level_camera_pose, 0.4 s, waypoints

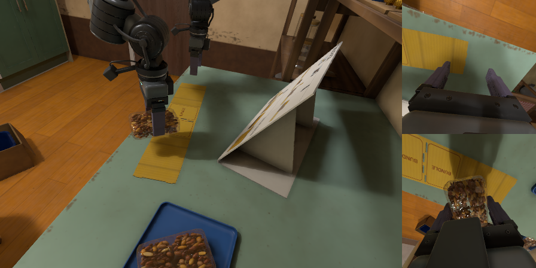R -92 348 473, 0 100 0, 37 0 -93, 81. L 9 360 869, 0 100 0, 16 0 99, 84. Base. Camera 432, 5 63 78, 100 -8 0
R477587368500600500537500407081 L502590467500600500516500599084 B500500500

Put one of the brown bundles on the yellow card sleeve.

R489588399500600500490500400079
